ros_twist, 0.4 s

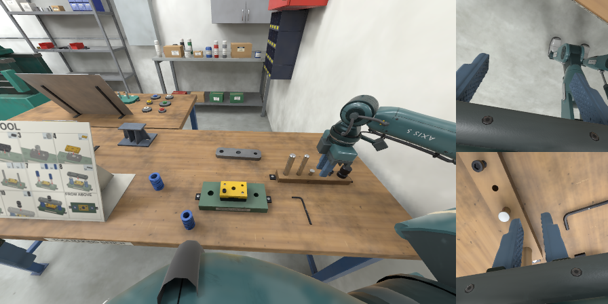R 373 -394 101, 0 1 -100, -93 37 0, 23. L 272 389 134, 0 0 -100, 0 -100 0, 97. Base. Head -13 41. Camera 111 -18 475, 73 -16 -66, -22 -98 0

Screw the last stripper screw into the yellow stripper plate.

right_twist: {linear: {x: 0.046, y: -0.173, z: -0.008}, angular: {x: 0.00, y: 0.01, z: 1.44}}
right_gripper: {position: 0.023}
left_twist: {linear: {x: 0.000, y: 0.000, z: 0.000}, angular: {x: 0.00, y: 0.00, z: 0.00}}
left_gripper: {position: 0.097}
cmd_vel: {linear: {x: 0.000, y: 0.000}, angular: {z: 0.000}}
head: {pan: 0.00, tilt: 0.00}
